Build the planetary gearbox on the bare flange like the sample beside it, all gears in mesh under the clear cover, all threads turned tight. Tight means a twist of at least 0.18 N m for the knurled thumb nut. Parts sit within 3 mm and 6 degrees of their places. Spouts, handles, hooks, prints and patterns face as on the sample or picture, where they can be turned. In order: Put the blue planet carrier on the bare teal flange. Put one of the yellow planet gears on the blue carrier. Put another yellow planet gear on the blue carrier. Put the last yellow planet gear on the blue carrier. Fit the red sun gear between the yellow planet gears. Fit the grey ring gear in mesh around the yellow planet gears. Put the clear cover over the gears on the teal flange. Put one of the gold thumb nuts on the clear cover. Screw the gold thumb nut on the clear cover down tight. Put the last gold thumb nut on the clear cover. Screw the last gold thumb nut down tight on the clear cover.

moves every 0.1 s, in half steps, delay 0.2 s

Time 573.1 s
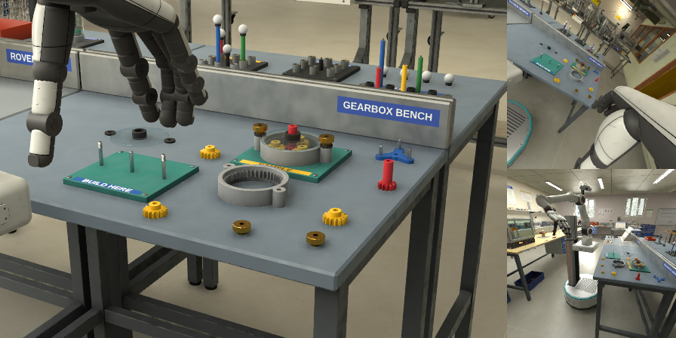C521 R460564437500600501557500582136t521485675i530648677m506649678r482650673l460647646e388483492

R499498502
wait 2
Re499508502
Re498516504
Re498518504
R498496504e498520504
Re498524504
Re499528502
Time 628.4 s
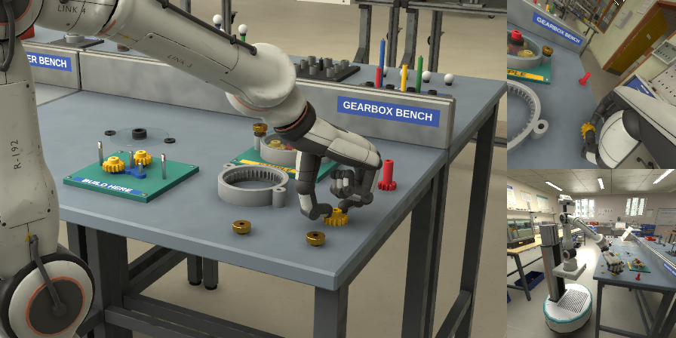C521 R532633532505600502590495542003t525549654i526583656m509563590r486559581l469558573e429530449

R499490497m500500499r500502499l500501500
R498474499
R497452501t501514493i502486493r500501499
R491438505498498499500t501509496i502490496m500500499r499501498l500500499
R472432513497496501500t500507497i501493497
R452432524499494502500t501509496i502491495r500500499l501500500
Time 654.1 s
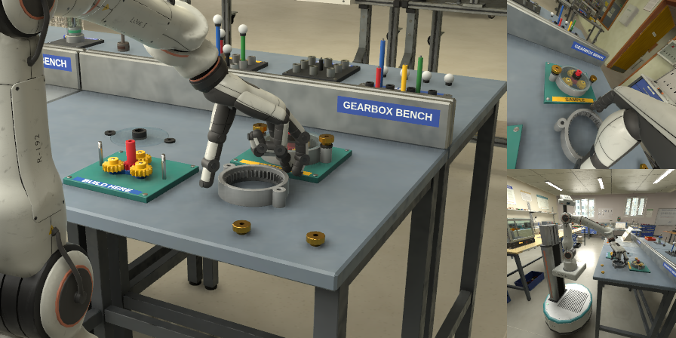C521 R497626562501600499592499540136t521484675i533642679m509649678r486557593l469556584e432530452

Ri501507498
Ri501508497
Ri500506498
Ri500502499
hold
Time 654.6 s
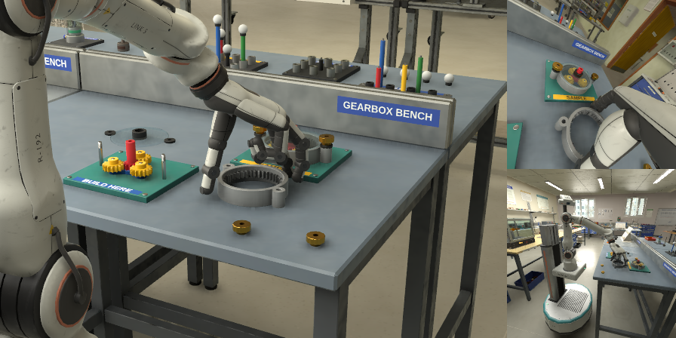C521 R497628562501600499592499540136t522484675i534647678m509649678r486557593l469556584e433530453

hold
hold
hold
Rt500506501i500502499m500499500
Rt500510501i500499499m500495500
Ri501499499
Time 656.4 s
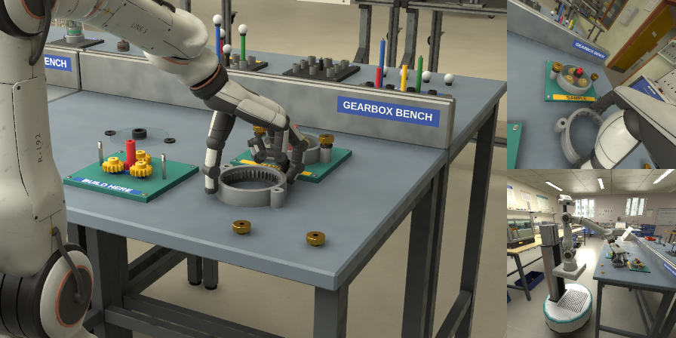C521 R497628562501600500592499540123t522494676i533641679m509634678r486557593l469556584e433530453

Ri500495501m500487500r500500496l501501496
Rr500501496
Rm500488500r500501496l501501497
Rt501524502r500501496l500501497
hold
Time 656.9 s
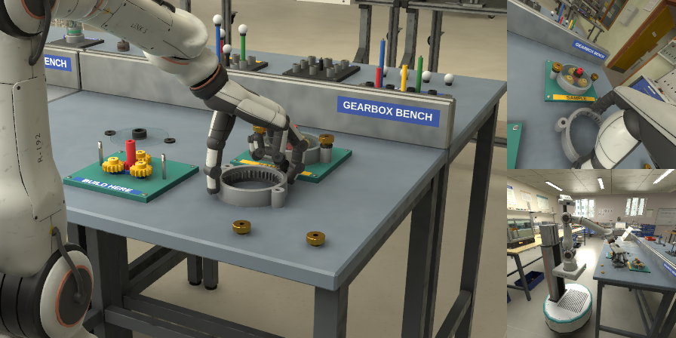C521 R497628562501600500592499540119t522497677i533638680m509634678r486557587l470557578e432530453

R501490498r500501496l500501497
R501478498
R498458499r499501497l500501497
R496442498500496500500
R483430503500490500500r499502499
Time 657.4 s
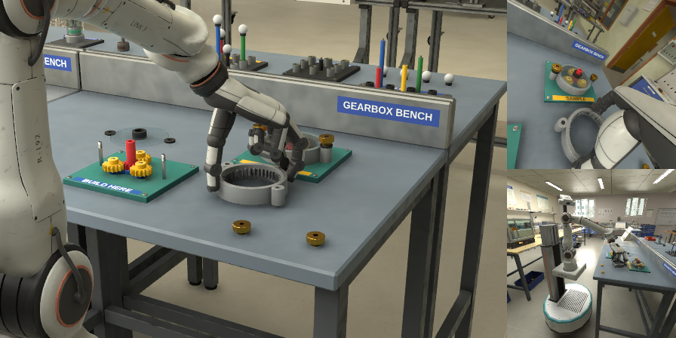C521 R497626562501600500592499540119t522497677i533638680m509634678r486559581l469559574e432530452

R467424509500486500500
R442434515500484500500
R422452521500484500500
R413474526500484500500
R408486528501482503500
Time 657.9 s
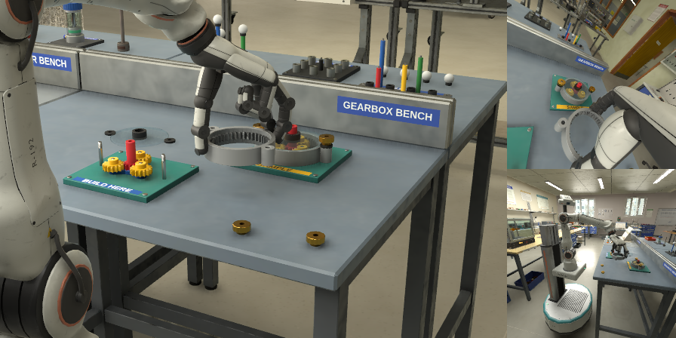C521 R490609564502600500587499548119t522497677i533638680m509634678r485560580l469560572e430530446

R405496529501482503500
R406500527501482503500
R406502527499482502500
R410504527499484502500
R418508524500484504500
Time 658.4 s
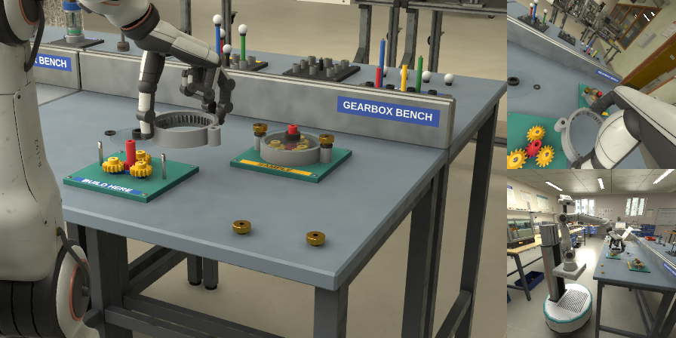C521 R465605572502600501579498562119t522497677i533638680m509634678r485560580l469560572e431530444

R432512519500486504500
R451516515501490503500
R470520508501492503500
R486516502
hold
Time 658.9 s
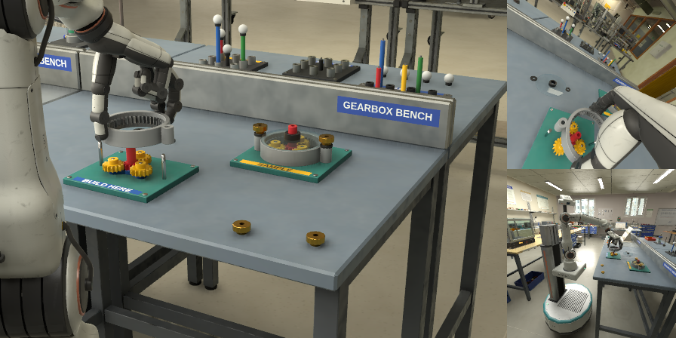C521 R444608578502600500570498572119t522497677i533638680m509634678r485560580l469560572e433530448

hold
hold
hold
R503502499502500501500
R503508497
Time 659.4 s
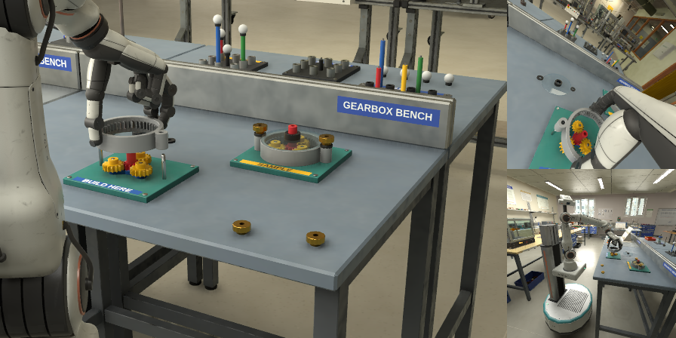C521 R442610579501600501568499573119t522497677i533638680m509634678r485560580l469560572e433530448

R503508497501498503500
R503508497
R503508499502500501500
R501508498
R501508498
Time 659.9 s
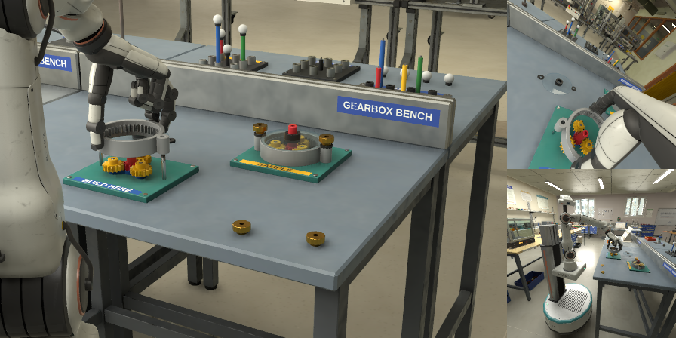C521 R443613579499600501568499574119t522497677i533638680m509634678r485560580l469560572e433530448

R501508498
R501510498
R501508498
R501508498
R501508498
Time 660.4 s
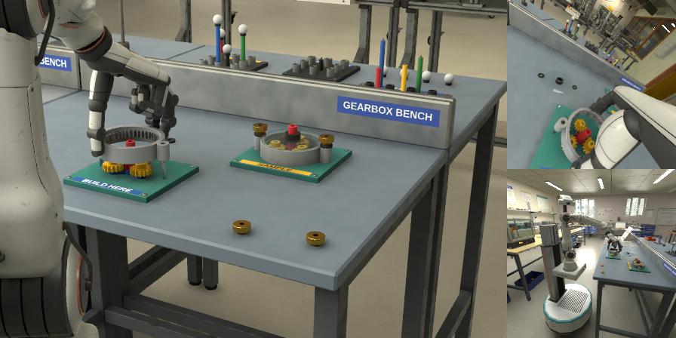C521 R443616579499600502568499573119t522497677i533638680m509634678r485560580l469560572e433530448

R501510498
R501510498
R501508498
R501508498
R501508498
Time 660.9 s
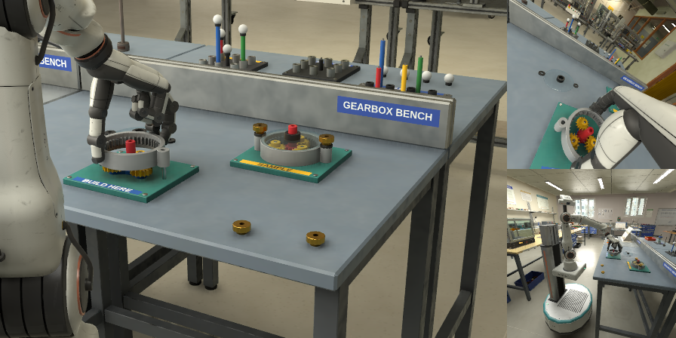C521 R443619579499600502568499573119t522497677i533638680m509634678r485560580l469560572e432530449

R501508498
R501508498
R501510498
R501508498
R501508498
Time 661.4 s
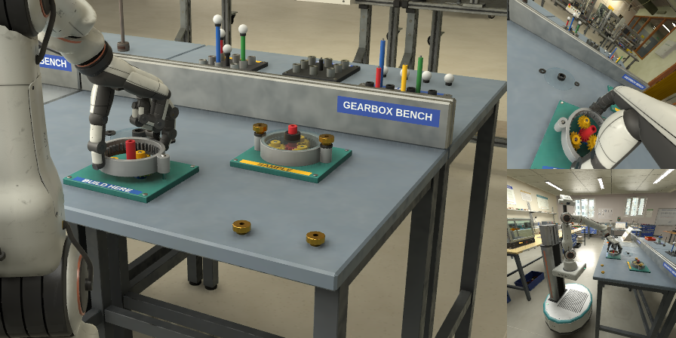C521 R443622579499600502568499573119t522497677i533638680m509634678r485560580l469560572e432530450

R501508498
R501508498
R501508498
R501506498
R501504498
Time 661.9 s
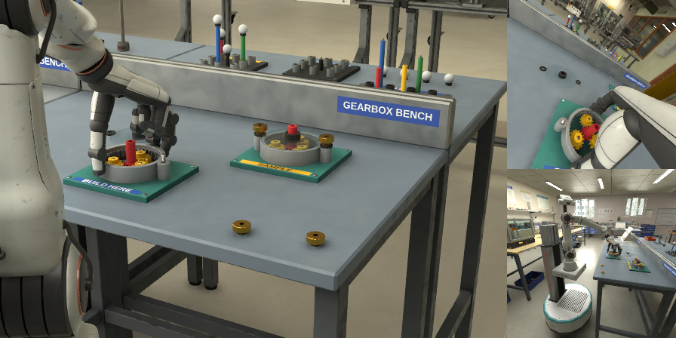C521 R443625579500600502568499573119t522497677i533638680m509634678r485560580l469560572e432530451

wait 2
Rt500515502i499498501m500492500
R501500498t500504500i500499500m500498500
Rt500499500i500501500m500501500
R501496498t500498500i500502499m500501500
R501486498t500498500i500501500m500501500
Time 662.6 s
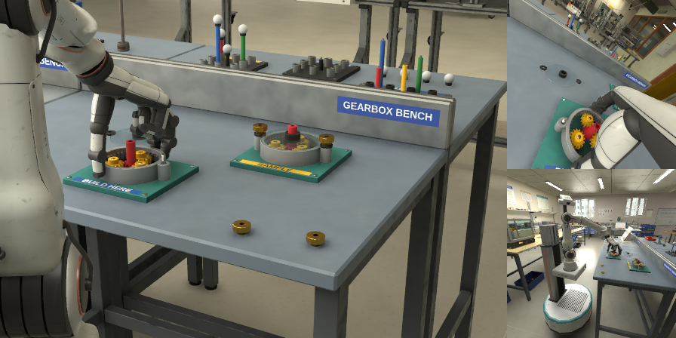C521 R442625579499600502568499573119t522497677i533638680m508635678r485560580l469560572e432530451

R501472498t500498500i500501500m500502500
R502452496t500492499i500503499m500509500r500499502l500499502
R502438496t500491499i500505499m500512500r500498506l501496504
R503436499i500507498r500499505l500498506
R503444499i501507498r500498509l502497505
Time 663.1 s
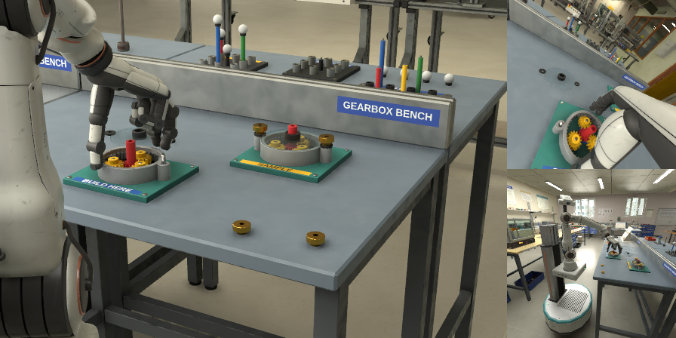C521 R443620579499600502568499573128t522491676i533640680m508640678r485560580l469559573e432530449

R501468498i500504499l501499507
Rr500499507l501499506
Rr500500503
Rr500500502
hold
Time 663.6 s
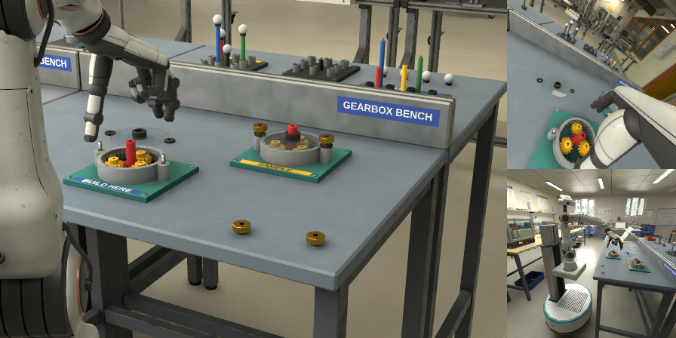C521 R443608579500600502568499573136t522484675i533647678m508649678r486557592l469555583e433530447

Ri499502499m500491500
Ri495502499m498454492
Ri491503499m499423461
R501498498i491504498m501430436
Ri494502499m505464445
Rm502490473
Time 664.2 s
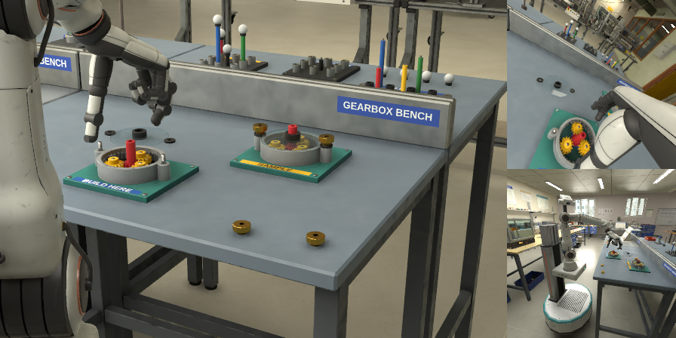C521 R443609579500600502568499573117t522485675i528646678m504598666r486557594l469555584e433530447

Rm500497490
Rm500500493
hold
hold
R503500499500496500500t499502501i499491502
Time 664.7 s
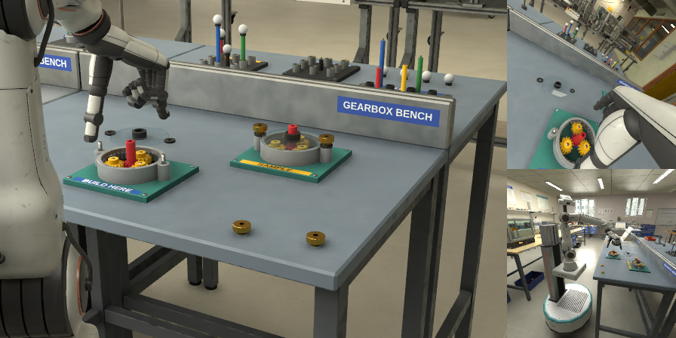C521 R443608579500600502568499573099t522485675i522648676m509561608r486557594l469555584e433530447

R503500499500492500500t499508501i499486502
R503500499501492498500t500512501i500484501
R502500496503492499500t500513501i500489500
R502500496502490501500i500490500
R503498497500490500500i500489500
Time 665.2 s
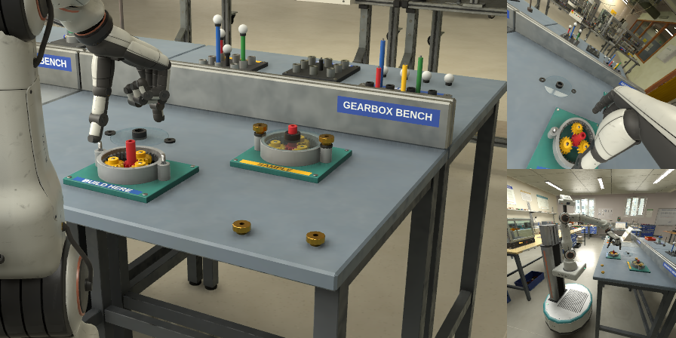C521 R443609579500600502565499576086t521491676i521634678m509562606r486557594l469555584e433530446

R503498499501492498500t500503498i500489500
R501500498501492498500t500508499i500489499
R501500498501492498500t500510500i500489491
R501500498503492499500t500511500i501488484
R501502498502490501500t500512500i502488481
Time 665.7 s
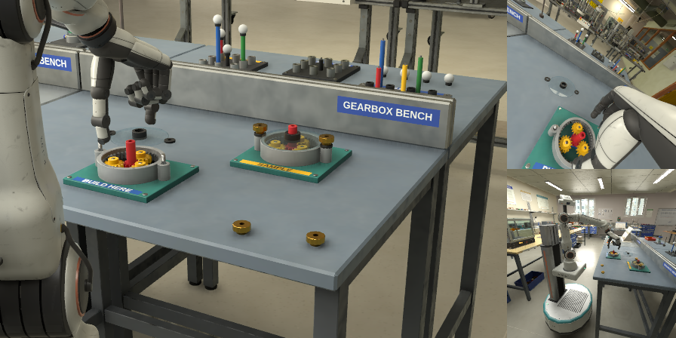C521 R443609579501600503557497582064t521504677i521616678m509562606r486557594l469555584e433530444

R503502499500490500500t500510498i502490487
R503500499501492498500t500509493i502490494
R501500498501492498500t500510487i501491499
R499500497502492501500t501511480i500495500
R501500498502492501500t502511485i500496500
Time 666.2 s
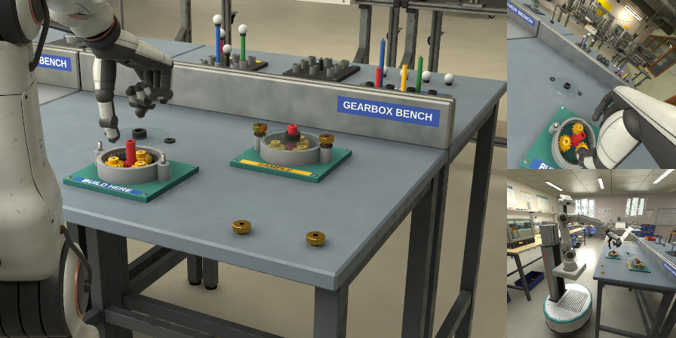C521 R443609579501600503550496586037t522521674i524597656m509562606r486557594l469555584e432530443

R501500498501492498500t502510492
R501500498501492498500t501508498
Rt501506499
R503498499500498500500t500504500
hold
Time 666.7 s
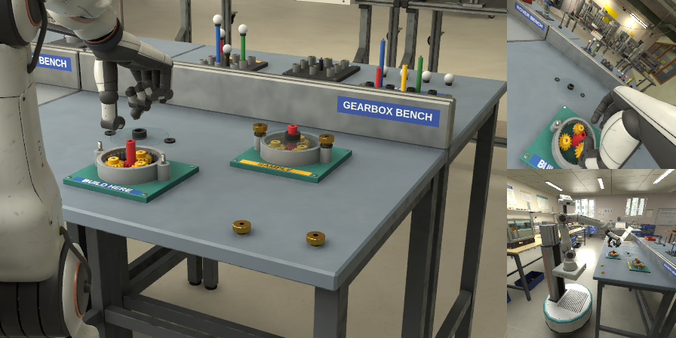C521 R443610579502600504543495590017t524538655i525590657m509562605r486557594l469555584e432530441

Rt500498500
R501502498t501502498i501495498m500500499r500500499l501500499
R501518498502504501500t500500499i500499500m500499500r500500501l501500501
R501536498502508501500t501506498i501495498m500500498r500500498l501500499
R501548498500508500500t500501501i500502501m500500501r500500501l500500501
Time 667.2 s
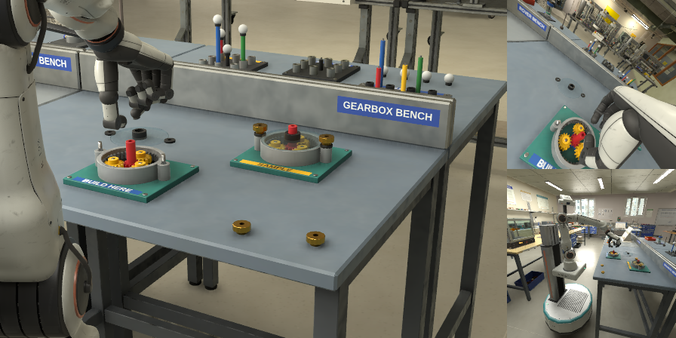C521 R443610579502600504543495590012t524542654i525588656m509562605r486557593l470555584e432530442

R501550498500508500500t500501501
R499542497i499503501r500500501
R499530497
R501514498
hold
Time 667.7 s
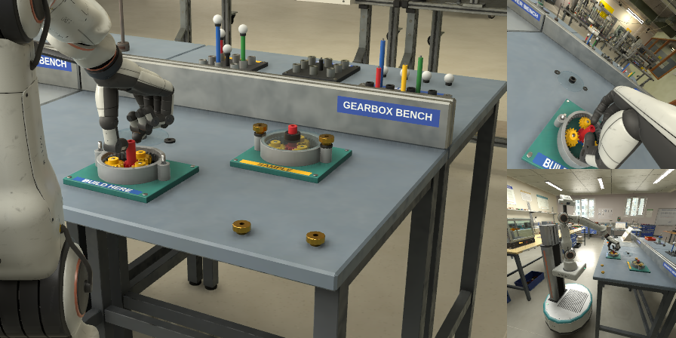C521 R443622579502600504548495587010t525544654i525589656m509562605r486557594l469555585e432530445

hold
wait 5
R500498500t500506500i501495500
hold
R501498498
Rt500502500i500495500
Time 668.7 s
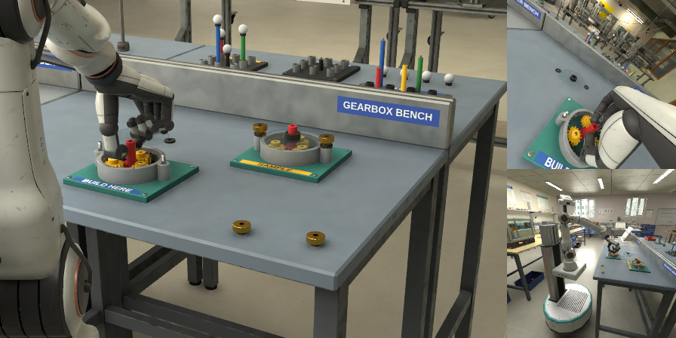C521 R443624579502600505548495588009t525545655i525589656m509562605r486557594l469555585e432530445

Rt500497500i500495500
Rt500498500i500499500
Rt500504498i500497498m500500498r500500498l501501498
Rt501509496i502493495m500499495r500500496l501501496
Rt501511495i502490494r500500496
